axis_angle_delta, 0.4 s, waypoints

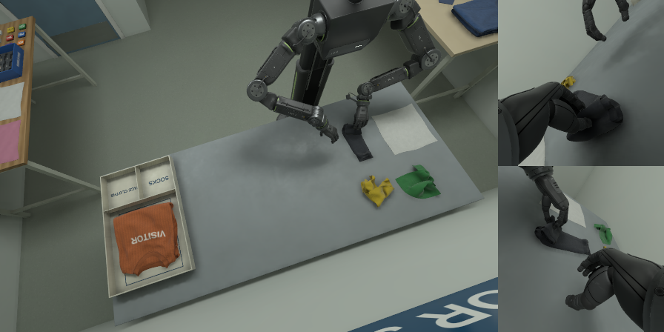R 406 -141 101, 0 0 -100, 54 84 0, 46, tips 13 11 104, 18 69 106, 3 68 105, -10 69 102, -23 71 92. L 371 53 42, 28 -12 -95, -89 35 -30, 8, tips 13 -29 105, 18 -49 106, 3 -49 106, -10 -43 102, -24 -44 92. Base. Camera 857 -624 1187, -36 3 -93, 27 96 -7

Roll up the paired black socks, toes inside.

right gripper: 4.6; thumb: 0.0 0.0 0.0; middle: 0.0 0.0 0.0; ring: 0.0 0.0 0.0; little: 0.0 0.0 0.1
left position: 1.0 -0.4 0.9; rotation: 0.35 0.90 0.26 11.9; gripper: 0.0; thumb: -0.1 -0.5 -0.1; index: 0.0 0.3 -0.1; middle: 0.0 0.2 -0.1; ring: 0.0 0.1 0.0; little: 0.0 0.0 0.0
base: 0.0 0.0 0.0
